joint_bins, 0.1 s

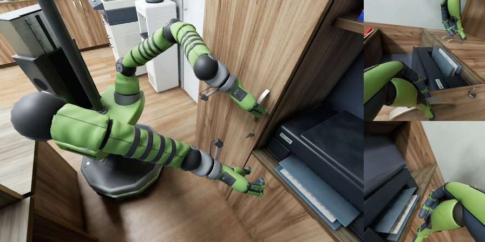R joints 19 34 20 102 21 -23 16, 819 -238 809, 60 58 -55, 71 -70 4, 37, tips 15 15 146, 23 68 144, 6 67 143. L joints -10 53 48 72 -107 64 13, 788 -43 950, 55 55 -63, -71 71 0, 10, tips 16 -26 147, 23 -55 144, 6 -46 143. Torso joints 226. Camera 668 -566 1371, -21 65 -73, 96 29 -1

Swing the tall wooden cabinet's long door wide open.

128 128 128 128 128 128 128 80 128 128 128 128 128 128 128 128 128 128 128 128 128 128 128 128 0 128 127 128 128 128 128 128 128 128 128
